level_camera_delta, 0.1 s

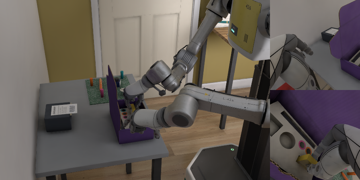R -17 835 1236, -8 95 31, -98 -1 -22, 4, tips 16 34 134, 17 60 136, 7 49 68, -11 46 60. L 19 714 914, -12 91 41, 96 21 -19, 74, tips 9 10 133, 16 -112 134, 7 -47 80, -11 -43 72. Base. Camera 898, 0 52 86, 100 0 0

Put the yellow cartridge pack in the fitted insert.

R500506500500500500496t500514496i502486495m500500500r500500500 L500500500500500500499t500500500i500500501m500500500r500501501 B500500500
